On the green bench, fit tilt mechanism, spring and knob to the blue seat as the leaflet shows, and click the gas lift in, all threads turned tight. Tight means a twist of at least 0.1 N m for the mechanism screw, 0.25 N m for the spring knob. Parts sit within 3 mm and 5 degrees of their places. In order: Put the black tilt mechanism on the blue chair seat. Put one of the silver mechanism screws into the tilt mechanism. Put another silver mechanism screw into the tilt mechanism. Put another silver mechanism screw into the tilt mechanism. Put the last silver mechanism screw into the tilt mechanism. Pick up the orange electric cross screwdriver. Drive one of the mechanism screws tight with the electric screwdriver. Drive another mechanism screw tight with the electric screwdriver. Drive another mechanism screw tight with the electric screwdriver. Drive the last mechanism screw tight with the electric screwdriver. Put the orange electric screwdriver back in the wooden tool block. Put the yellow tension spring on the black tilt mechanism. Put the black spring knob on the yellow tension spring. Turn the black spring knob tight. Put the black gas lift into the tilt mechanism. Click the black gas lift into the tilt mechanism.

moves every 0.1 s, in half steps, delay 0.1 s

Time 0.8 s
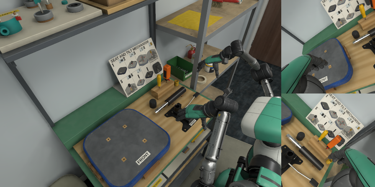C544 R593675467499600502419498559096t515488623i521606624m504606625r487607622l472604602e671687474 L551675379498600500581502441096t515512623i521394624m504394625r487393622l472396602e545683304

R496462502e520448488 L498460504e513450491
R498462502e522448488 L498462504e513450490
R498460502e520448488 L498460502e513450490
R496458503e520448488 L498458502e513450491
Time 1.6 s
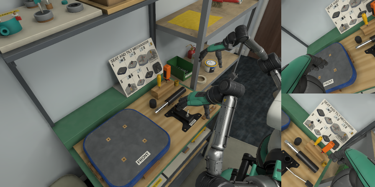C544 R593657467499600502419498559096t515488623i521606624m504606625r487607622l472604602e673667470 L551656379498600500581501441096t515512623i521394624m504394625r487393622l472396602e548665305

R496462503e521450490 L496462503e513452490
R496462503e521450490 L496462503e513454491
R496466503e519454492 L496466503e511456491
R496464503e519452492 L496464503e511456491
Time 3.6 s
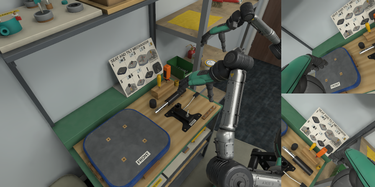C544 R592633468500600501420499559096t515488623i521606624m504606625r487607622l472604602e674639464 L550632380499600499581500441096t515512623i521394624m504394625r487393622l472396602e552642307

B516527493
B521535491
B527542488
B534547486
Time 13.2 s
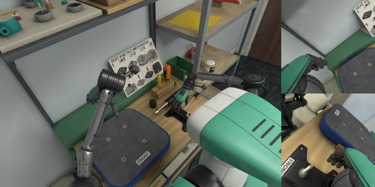C544 R555734453500600500428500431078t515500625i521594625m504593625r488594622l472595607e637670427 L462632369499600499570500429096t515512623i521394624m504394625r487393622l472396602e454641295

R500546498
R500546498
R500546498
R500546498
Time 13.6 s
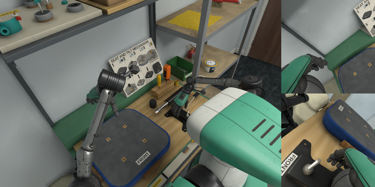C544 R554744453500600500428500431078t515500625i521594625m504593625r488594622l472595607e635672427 L462632369499600499570500429096t515512623i521394624m504394625r487393622l472396602e454641295

R500540500e489504505
R500524500
R500508500
R502504500500500500500
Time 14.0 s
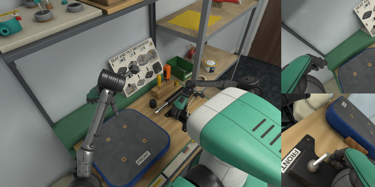C544 R554750453500600500428500431078t515500625i521594625m504593625r488594622l472595607e633674428 L462632369499600499570500429096t515512623i521394624m504394625r487393622l472396602e454641295

R500502500t500502500i500496500m500497500r500497500l501490503
Rt500504500i500494500m500495500r500495500l501488503
Ri500494500m500495500r500495500
Rt500504500i500494500m500495500r500495500l500495500
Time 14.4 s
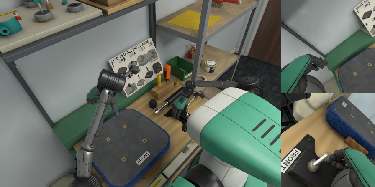C544 R554750453500600500428500431072t515503625i521589625m504590625r488590622l473585609e633674428 L462632369499600499570500429096t515512623i521394624m504394625r487393622l472396602e454641294

Rt500504500i500494500m500495500r500495500l500497500
Rt500504500i500494500m500495500r500495500l500497500
Rt500504500i500494500m500495500r500495500l500496500
Rt500499500i500495500m500495500r500495500l500496500
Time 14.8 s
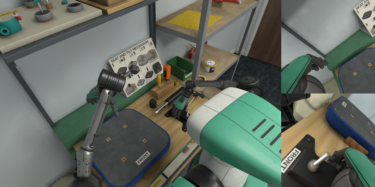C544 R554750453500600500428500431062t515506625i521582625m504584625r488585622l473581610e633674428 L462632369499600499570500429096t515512623i521394624m504394625r487393622l472396602e454641294

Ri500495500m500495500r500495500l500497500
Ri500495500m500495500r500495500l500496500
Ri500495500m500495500r500495500l500496500
Ri500501500m500495500r500495500l500501500
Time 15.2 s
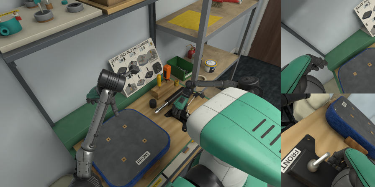C544 R554750453500600500428500431057t515505625i521577625m504578625r488579622l473576609e633674428 L462632369499600499570500429096t515512623i521394624m504394625r487393622l472396602e454641294

Rm500495500r500495500
Rt500508500i500496500m500498500r500494500l500501500
Rt501526498i500486498m500494498r500497499
Rt503543491i499478495m500490496r500495499
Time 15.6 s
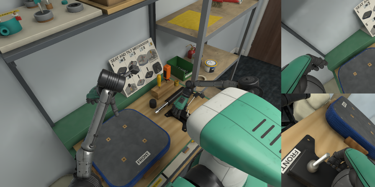C544 R554750453500600500428500431055t515505625i521576625m504575626r488575622l473577609e633674428 L462632369499600499570500429096t515512623i521394624m504394625r487393622l472396602e454641294

Rt503547488i499478494m500488496r500493498l500498500
Rt503548487i499475493m500486496r500493499
Ri500474493m501485496
Rl500498500
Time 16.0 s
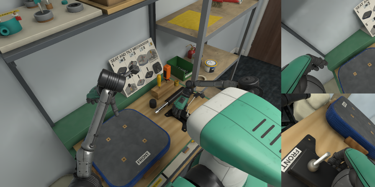C544 R554750453500600500428500431052t515508625i520575625m504575625r487575622l473576609e633674428 L462632369499600499570500429096t515512623i521394624m504394625r487393622l472396602e454641295

hold
R500498498 L500504496500502500500
R500480500 L496512479500508500500e497500473
R498454500 L489520460500518500500e493508441
R492420497 L485526442500524500500e494512413
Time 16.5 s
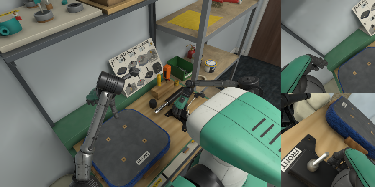C544 R555749453500600499428500431052t516508625i521575625m504575625r487575622l473575609e634674428 L462634367499600499567500426096t515512623i521394624m504394625r487393622l472396602e453642292

R481396488 L482530431502528498500e499518407
R457408473 L482532429502530498500
R429436455 L482532433500530500500
R412464445 L481534437500530500500
